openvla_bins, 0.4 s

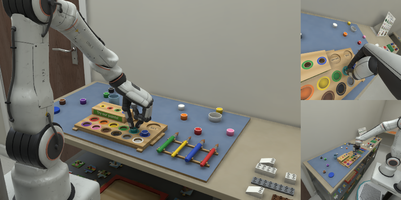R -59 94 1306, -10 91 40, 99 4 16, 0, tips 21 53 177, 23 76 177, 9 62 105, -14 57 93, -30 55 84. Base. Camera 677, 1 -91 -41

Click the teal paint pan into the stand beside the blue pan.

128 132 130 128 128 128 0 128 128 127 127 130 128 128 128 128 128 128 128 128 128 128 128 128 128
